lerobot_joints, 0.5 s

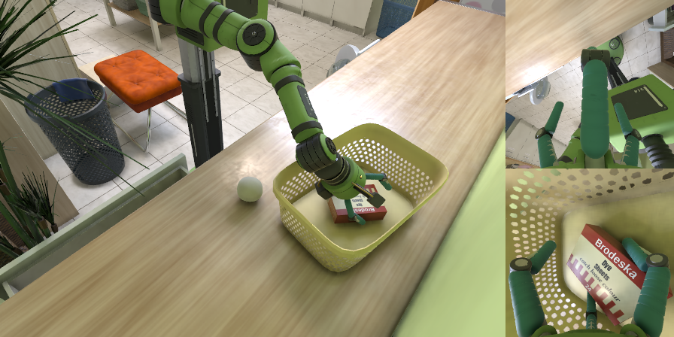R joints 88 -8 126 42 111 62 -68, 715 -176 943, 46 50 -73, 40 -85 -34, 102. L joints 154 23 -111 91 -32 100 -118, 346 76 1343, 0 0 -100, 0 -100 0, 102. Torso joints 788. Camera 807 -702 1533, -45 51 -73, 74 67 2
{"right_j1.pos": 87.8, "right_j2.pos": -8.4, "right_j3.pos": 126.0, "right_j4.pos": 41.8, "right_j5.pos": 110.6, "right_j6.pos": 62.3, "right_j7.pos": -68.1, "right_grip.pos": 100, "left_j1.pos": 154.5, "left_j2.pos": 23.1, "left_j3.pos": -110.6, "left_j4.pos": 91.0, "left_j5.pos": -32.4, "left_j6.pos": 99.5, "left_j7.pos": -118.4, "left_grip.pos": 100, "t1.pos": 788.3}

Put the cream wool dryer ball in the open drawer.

{"right_j1.pos": 95.0, "right_j2.pos": -11.6, "right_j3.pos": 125.3, "right_j4.pos": 52.5, "right_j5.pos": 109.9, "right_j6.pos": 67.5, "right_j7.pos": -70.4, "right_grip.pos": 100, "left_j1.pos": 154.6, "left_j2.pos": 23.2, "left_j3.pos": -110.5, "left_j4.pos": 91.2, "left_j5.pos": -32.4, "left_j6.pos": 99.5, "left_j7.pos": -118.4, "left_grip.pos": 100, "t1.pos": 788.3}
